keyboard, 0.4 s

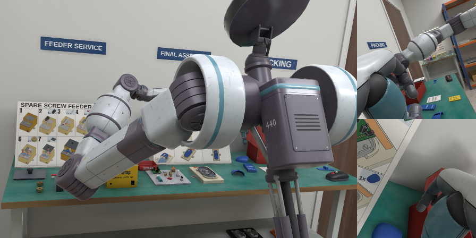R 392 441 1899, 20 98 -3, 14 0 99, 40, tips 21 16 153, 21 100 155, 9 54 93. L 25 274 1504, 60 79 9, -67 56 -48, 3, tips 24 -41 133, 27 -75 136, 9 -54 93. Base. Camera 563, 2 19 98, 100 -9 0

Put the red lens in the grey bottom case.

L> d32 f58 w9 i5 e15 j13
